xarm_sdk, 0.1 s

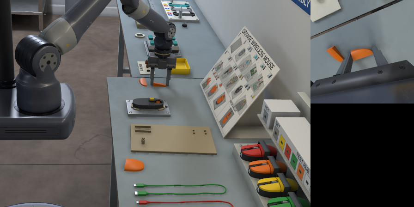R 518 329 814, -1 -1 -100, 100 -7 -1, 52. Base. Camera 176 -1511 1697, 16 87 -46, 99 -14 8
arm.set_servo_cartesian([517.9, 329.4, 814.3, -179.7, 0.6, 85.9])
arm.set_gripper_position(404)
base.move(0.0, 0.0, 0.0)

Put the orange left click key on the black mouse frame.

arm.set_servo_cartesian([517.8, 329.3, 814.2, -179.7, 0.1, 85.9])
arm.set_gripper_position(343)
base.move(-0.1, 0.0, 0.0)
